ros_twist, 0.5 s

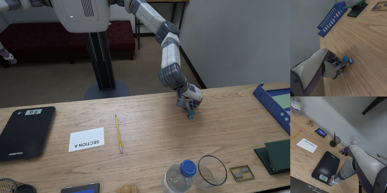R 613 -155 1054, 0 0 -100, 100 0 0, 96, tips 15 -12 123, 21 106 124, 4 106 125, -13 107 122, -28 104 102. L 646 463 820, -8 5 -100, -10 -99 -4, 12, tips 15 -33 125, 21 -61 126, 4 -59 126, -13 -61 122, -28 -65 110. Camera 994 192 1328, -64 13 -75, 16 99 3

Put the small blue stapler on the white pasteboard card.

right_twist: {linear: {x: 0.000, y: 0.000, z: 0.000}, angular: {x: 0.00, y: 0.00, z: 0.00}}
right_gripper: {position: 0.096}
right_thumb: {thumb_x: 0.000, thumb_y: 0.000, thumb_z: 0.000}
right_index: {index_x: 0.000, index_y: 0.000, index_z: 0.000}
right_middle: {middle_x: 0.000, middle_y: 0.000, middle_z: 0.000}
right_ring: {ring_x: 0.000, ring_y: 0.000, ring_z: 0.000}
right_little: {little_x: 0.000, little_y: 0.000, little_z: 0.000}
left_twist: {linear: {x: 0.000, y: 0.000, z: 0.000}, angular: {x: 0.00, y: 0.00, z: 0.00}}
left_gripper: {position: 0.000}
left_thumb: {thumb_x: 0.002, thumb_y: -0.010, thumb_z: -0.004}
left_index: {index_x: 0.000, index_y: 0.002, index_z: -0.001}
left_middle: {middle_x: 0.000, middle_y: 0.001, middle_z: -0.001}
left_ring: {ring_x: 0.000, ring_y: 0.009, ring_z: 0.001}
left_little: {little_x: 0.000, little_y: 0.017, little_z: 0.000}
